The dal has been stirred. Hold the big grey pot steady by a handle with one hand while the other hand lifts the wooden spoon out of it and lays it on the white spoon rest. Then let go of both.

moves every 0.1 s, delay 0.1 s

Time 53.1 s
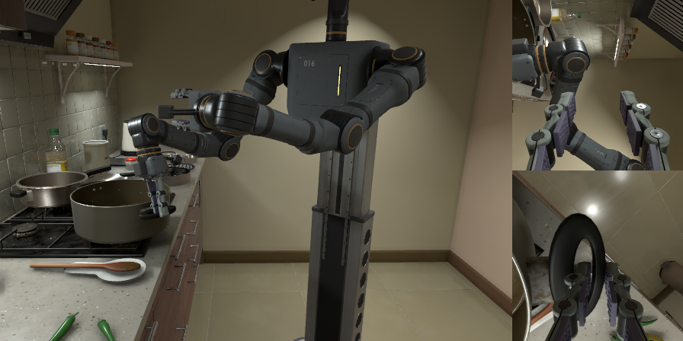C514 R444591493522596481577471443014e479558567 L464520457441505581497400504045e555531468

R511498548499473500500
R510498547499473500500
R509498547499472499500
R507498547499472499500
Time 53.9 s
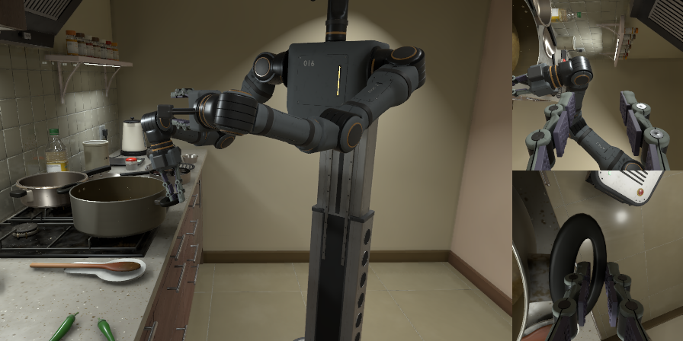C514 R448591522526596495596474487014e473550594 L464519457441505581497400504045e555530468

R496497547499471497500
R492497547499471497500 L502500500
R489497546499471497500
R488497540500474497500
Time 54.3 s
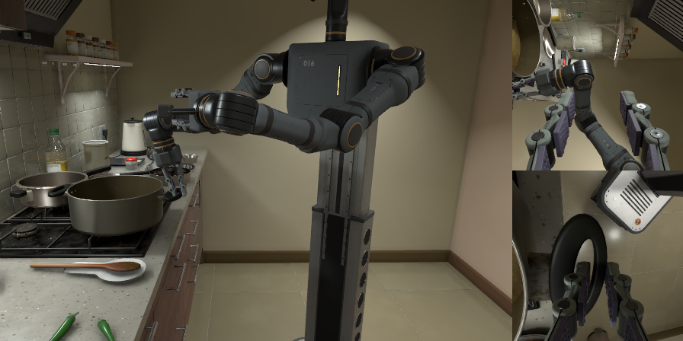C514 R445591535526597502596474512015e467537608 L464520457441505581497400504045e555530468

R489497532500478496500
R493497521 L501499500
R497497512500489496500
hold
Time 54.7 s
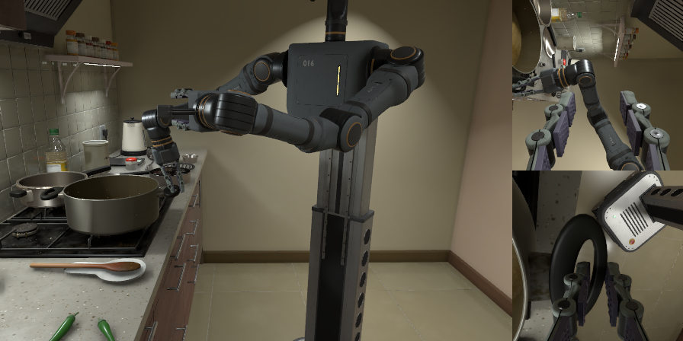C514 R442591543525597506593474526015e463527613 L464520457441505581497400504045e555530468

hold
hold
hold
R501498503500497496500
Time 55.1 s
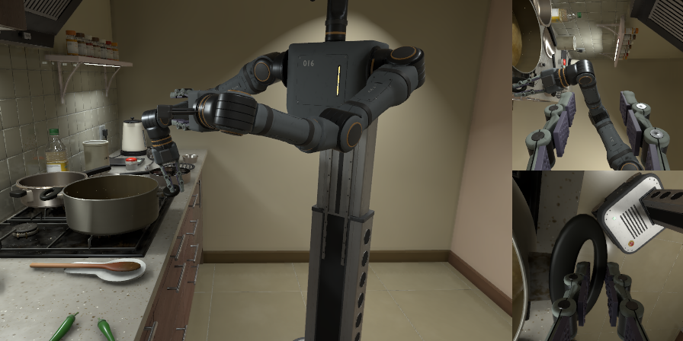C514 R442591543525597506593474526015e463526613 L464520457441505581497400504045e555530468

R500500505
R498500511500494496500
R495500517500489496500
R493500522500484496500
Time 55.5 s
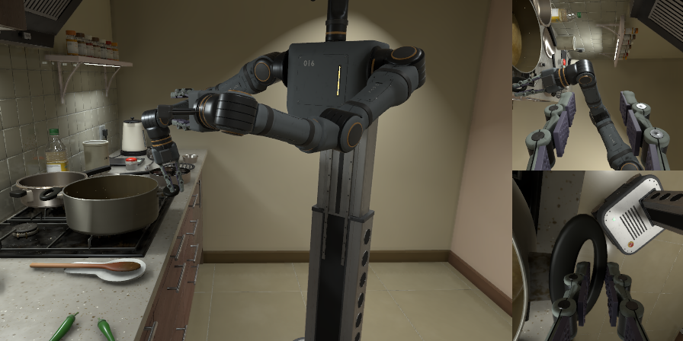C514 R442591545525597507592474528015e462523614 L464519457441505581497400504045e555530468

R492500523500482496500
R493500518
R496500513501489496500
L500500499
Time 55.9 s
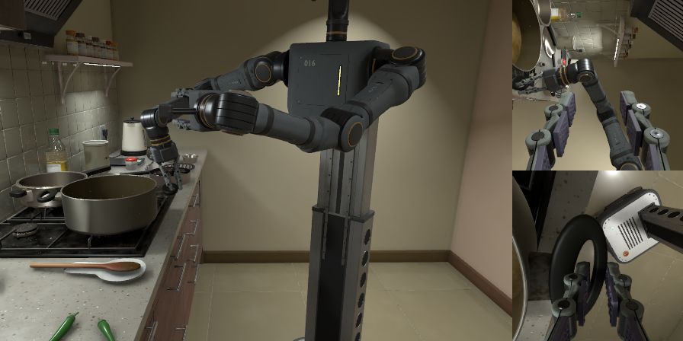C514 R439591549524597509589475538015e459515615 L464519458441505581497400504045e555530468

hold
hold
hold
R503498500501498496500
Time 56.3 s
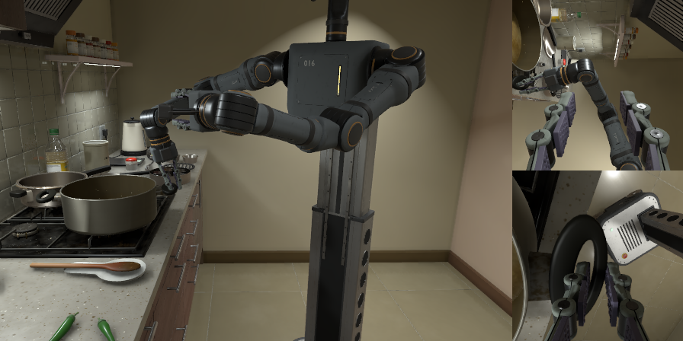C514 R439591550524597509588474539015e459515615 L464520457441505581497400504045e555530468

R505497494501501496500
R508497484500506496500
R510497475500510496500
R511497471499511496500
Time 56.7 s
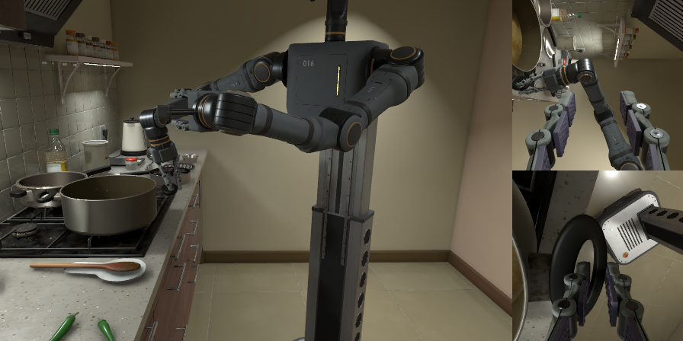C514 R440591547525596509590473534015e462523614 L463520457441505581497400504045e555530467

R511497473498510497500
R509497481498506497500
R507497489
hold
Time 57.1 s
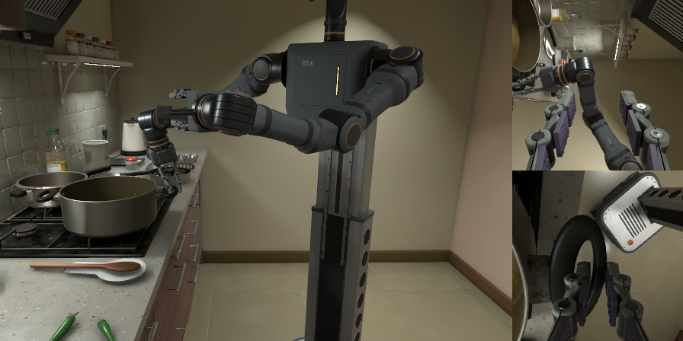C514 R441591540527596506593473524014e465534609 L463520457441505581497400504045e555531468

hold
hold
hold
R503498501500500500500
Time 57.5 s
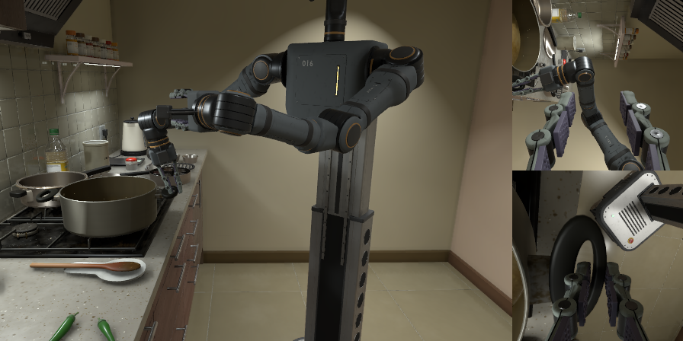C514 R441591540527596506593473523014e465534608 L463520457441505581497400504045e555531468

hold
hold
hold
R504497500499504498510
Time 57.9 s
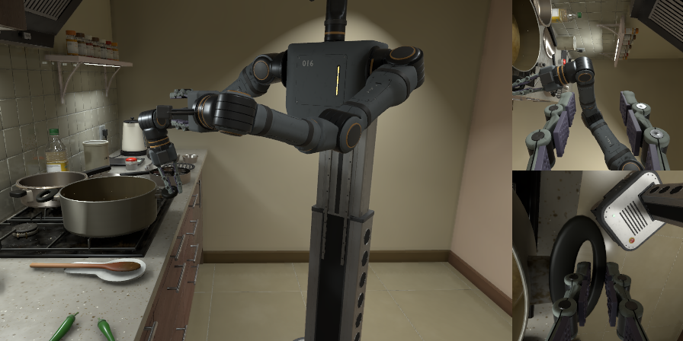C514 R441591540526596506594473522014e465534609 L464520457441505581497400504045e555531468

R504496499498510497505
R502489499498511498500
R497481499
R491466498
